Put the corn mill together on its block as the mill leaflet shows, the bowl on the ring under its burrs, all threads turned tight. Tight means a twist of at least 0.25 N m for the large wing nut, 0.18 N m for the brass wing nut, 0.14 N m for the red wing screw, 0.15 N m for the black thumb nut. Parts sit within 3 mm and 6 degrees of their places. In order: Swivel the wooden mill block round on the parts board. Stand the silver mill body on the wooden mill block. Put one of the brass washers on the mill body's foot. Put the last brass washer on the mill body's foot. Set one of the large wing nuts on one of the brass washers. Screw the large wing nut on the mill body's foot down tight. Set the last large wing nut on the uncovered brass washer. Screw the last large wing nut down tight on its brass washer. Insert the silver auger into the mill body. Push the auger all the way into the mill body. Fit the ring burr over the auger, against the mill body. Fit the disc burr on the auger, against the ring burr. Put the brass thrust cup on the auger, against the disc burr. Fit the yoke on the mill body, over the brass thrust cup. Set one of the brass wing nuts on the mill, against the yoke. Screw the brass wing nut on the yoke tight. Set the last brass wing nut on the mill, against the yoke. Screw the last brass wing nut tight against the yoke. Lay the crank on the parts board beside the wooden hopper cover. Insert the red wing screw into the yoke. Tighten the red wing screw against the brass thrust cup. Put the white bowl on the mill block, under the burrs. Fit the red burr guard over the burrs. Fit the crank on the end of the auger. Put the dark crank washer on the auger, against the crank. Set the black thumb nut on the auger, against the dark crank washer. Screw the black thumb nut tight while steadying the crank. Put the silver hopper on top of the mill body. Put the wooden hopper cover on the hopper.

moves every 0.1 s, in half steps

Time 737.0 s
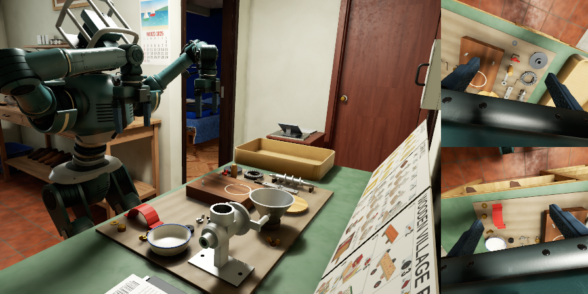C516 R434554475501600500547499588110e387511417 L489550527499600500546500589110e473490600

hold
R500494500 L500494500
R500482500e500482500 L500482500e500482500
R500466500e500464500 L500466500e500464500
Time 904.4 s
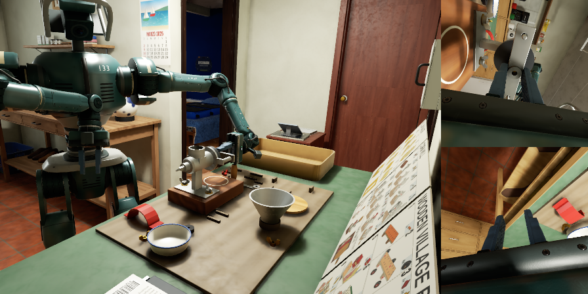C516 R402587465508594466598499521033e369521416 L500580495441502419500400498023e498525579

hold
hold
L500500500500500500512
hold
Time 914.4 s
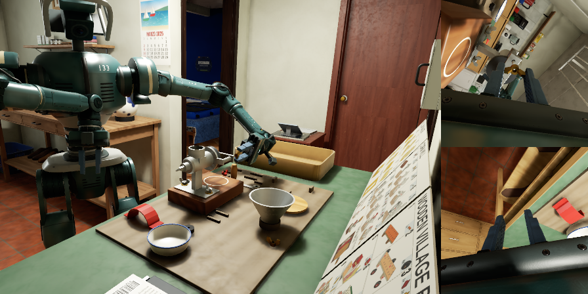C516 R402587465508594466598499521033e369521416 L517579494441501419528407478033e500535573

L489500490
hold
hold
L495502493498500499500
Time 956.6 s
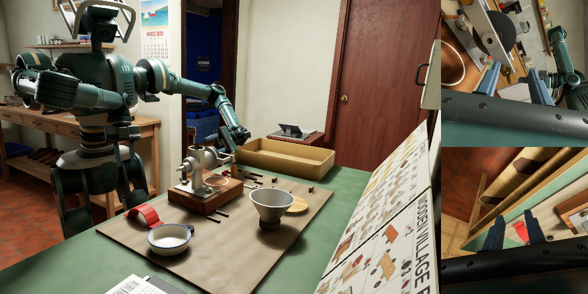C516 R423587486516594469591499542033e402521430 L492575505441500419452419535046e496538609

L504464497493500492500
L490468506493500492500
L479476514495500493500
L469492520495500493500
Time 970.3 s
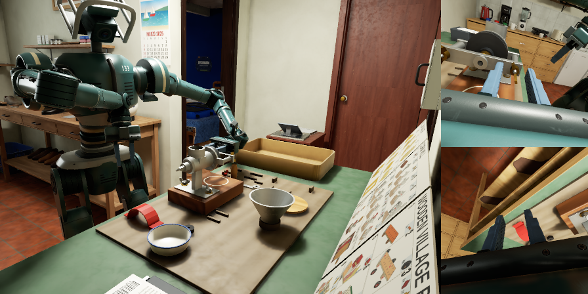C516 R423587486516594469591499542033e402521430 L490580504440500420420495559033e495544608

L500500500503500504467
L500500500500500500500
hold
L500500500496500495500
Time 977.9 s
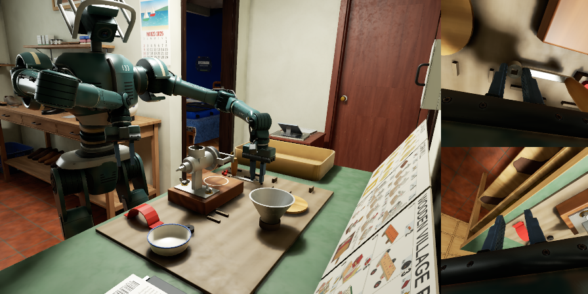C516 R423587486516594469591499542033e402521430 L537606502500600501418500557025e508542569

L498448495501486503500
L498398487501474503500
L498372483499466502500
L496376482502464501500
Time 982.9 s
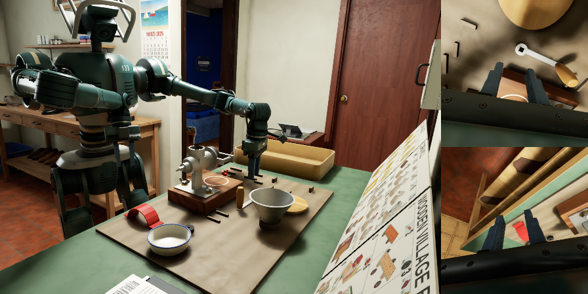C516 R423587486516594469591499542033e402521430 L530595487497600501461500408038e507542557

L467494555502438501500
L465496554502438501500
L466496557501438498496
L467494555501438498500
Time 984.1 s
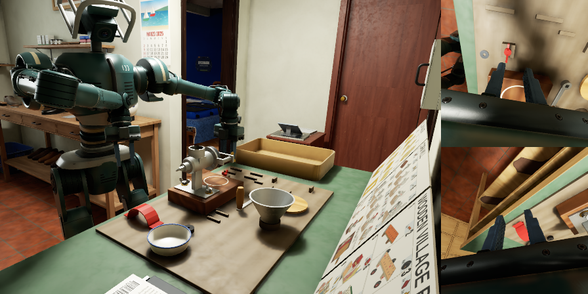C516 R423587486516594469591499542033e402521430 L510592521500600501580500440031e503539595

L487540520502476501500
L496534507
hold
L500500500
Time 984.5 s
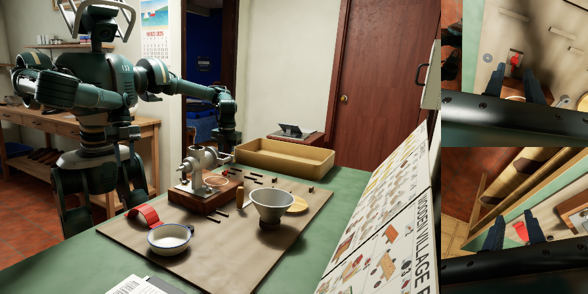C516 R423587486516594469591499542033e402521430 L508597524500600501586501449031e502540597

hold
L500504500
L501520498500506500500
L499538497500512500500
L498540499497512501500
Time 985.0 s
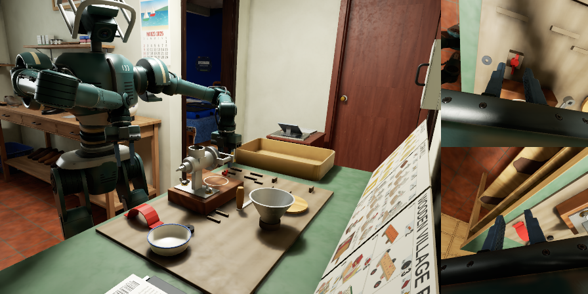C516 R423587486516594469591499542033e402521430 L508601523500600501584501446031e502541597

L500536500498508499500
L500530500e501502498
L498526499
L500514500500500500500
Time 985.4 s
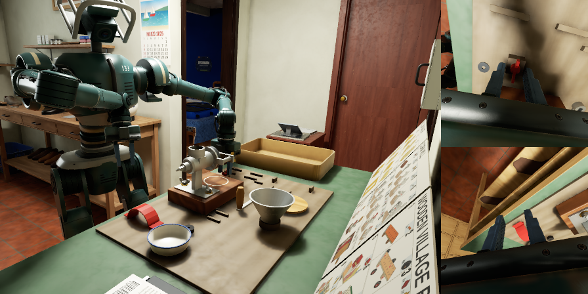C516 R423587486516594469591499542033e402521430 L508608524500600501582501443031e502542597

L500506500
hold
hold
L500500500500500500494
hold
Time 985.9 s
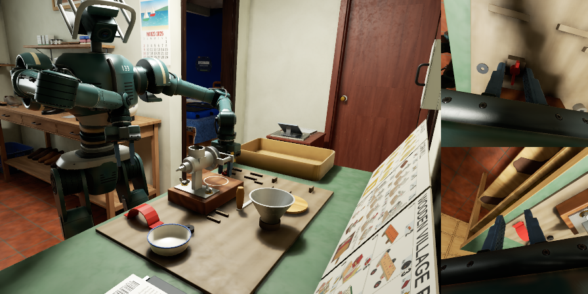C516 R423587486516594469591499542033e402521430 L508609524500600501582501442031e502542597

L500500500500500500494
L500498500500500500494
hold
L500500500500500500494
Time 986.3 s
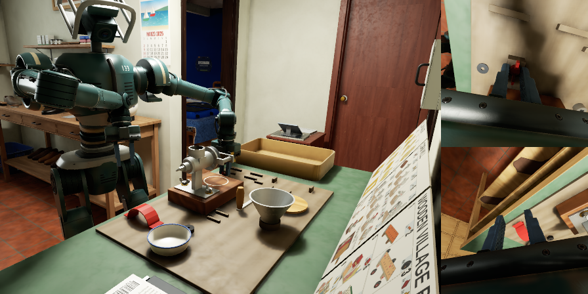C516 R423587486516594469591499542033e402521430 L508608524500600501582501442019e502542597

hold
L500500500500500500494
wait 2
L500498500
L500488500
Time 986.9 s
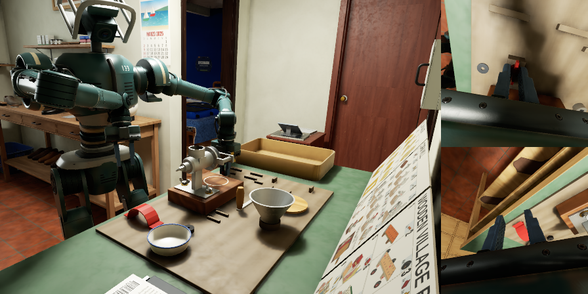C516 R423587486516594469591499542033e402521430 L508608524500600501582501442014e502542597

L500476500
L500470500
L500472500
L500482500
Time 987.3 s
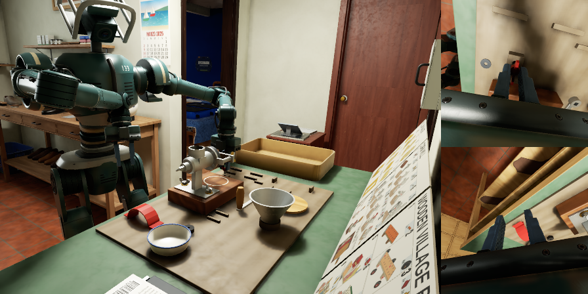C516 R423587486516594469591499542033e402521430 L508603523500600501582501442014e502541597

hold
hold
hold
L501482494490510506500
L501466489477522513500
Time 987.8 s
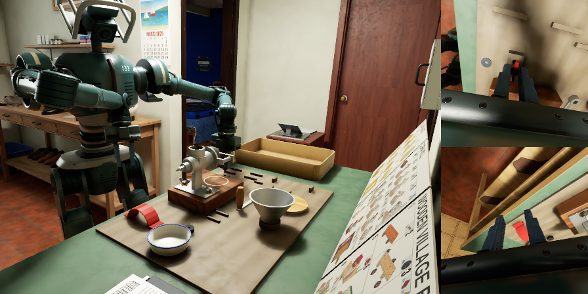C516 R423587486516594469591499542033e402521430 L508601523498600499580501441014e502540598

L501466485465532520500
L500478482457536522500
L499482479451538520500
L501482480448538518500
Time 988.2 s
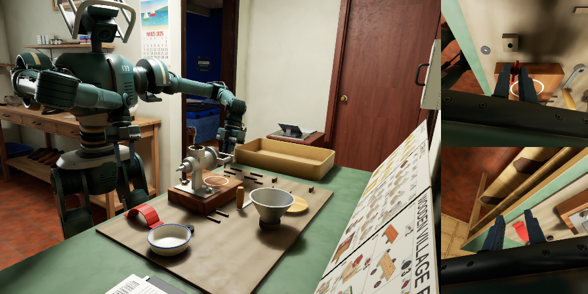C516 R423587486516594469591499542033e402521430 L508596520483596477566494426014e499535606

L500480482447538515500
L502480483446536512500
L502478483443534509500
L502478483443530506500
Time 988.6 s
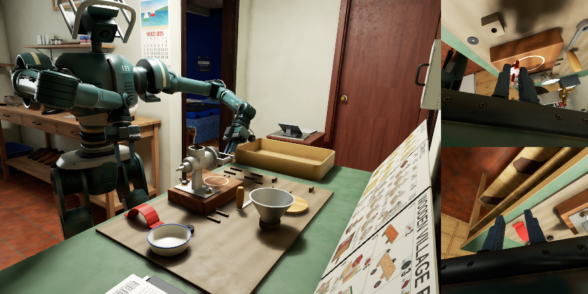C516 R423587486516594469591499542033e402521430 L508592516463579450547470417014e497534610

L502476483439528504500
L502476483440526503500
L502476483438522502500
L501476485437520499500
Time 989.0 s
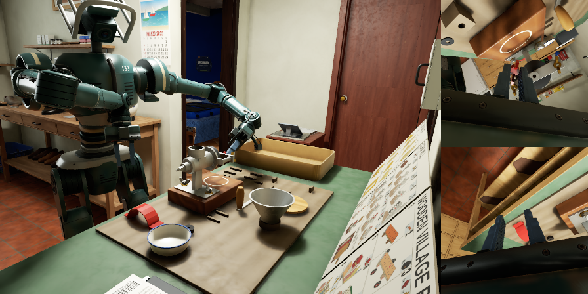C516 R423587486516594469591499542033e402521430 L509586512448547429533434432014e496538610

L505476487436516498500
L505474487436512498500
L501476485438508497500
L495480479448504495500
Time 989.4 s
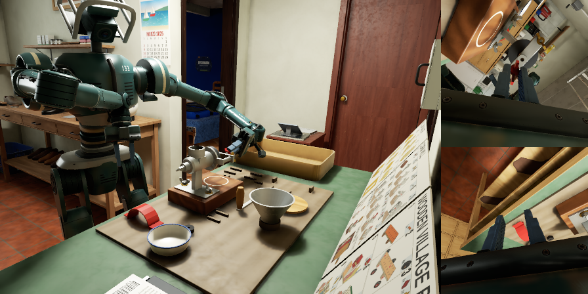C516 R423587486516594469591499542033e402521430 L509581509441513420527410466014e495548606

L480486465465502498500
L469492455485502499500
L476498467496500500500
L491500486
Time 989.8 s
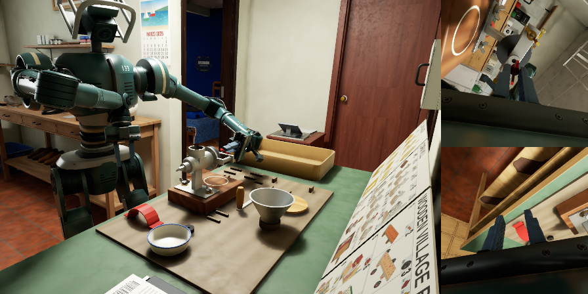C516 R423587486516594469591499542033e402521430 L505579502441500420526405480014e494555602

L498500499500500500500
L500500500
hold
L497502494
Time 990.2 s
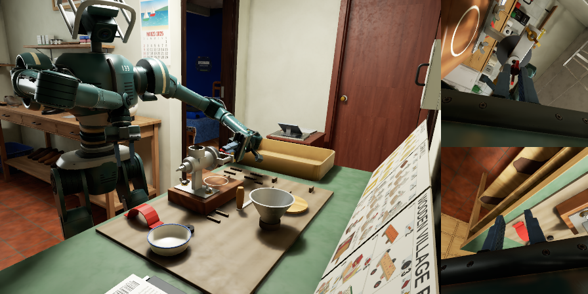C516 R423587486516594469591499542033e402521430 L505579502441500420526405480014e494555602

L493502487
L490500484
L493500487
L496500495
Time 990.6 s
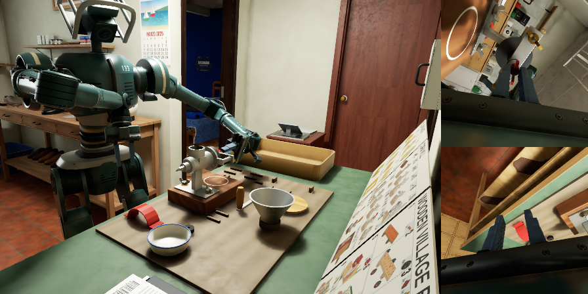C516 R423587486516594469591499542033e402521430 L503580499441501420526405480014e494556601

hold
hold
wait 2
L496498495
L492500489497500496500
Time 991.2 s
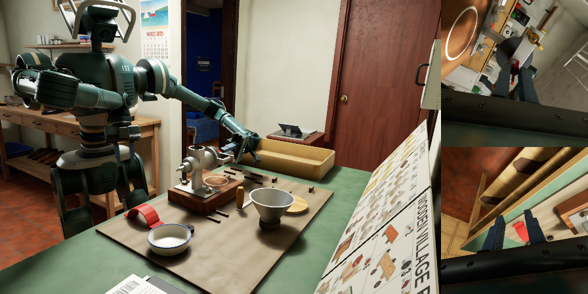C516 R423587486516594469591499542033e402521430 L503580499441501419526405480014e494556601

L493500492483500477500e500502496
L497500496467500456500
L498498499458502442500
L498498499456502441500
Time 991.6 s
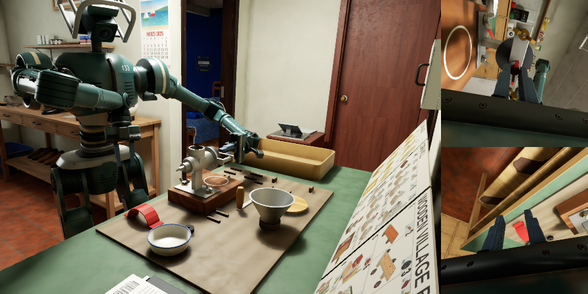C516 R423587486516594469591499542033e402521430 L502580498440501420494400503014e493557600

L498498499456500441500
L498498499459500445500
L498498499473500466500
L498498499489500487500
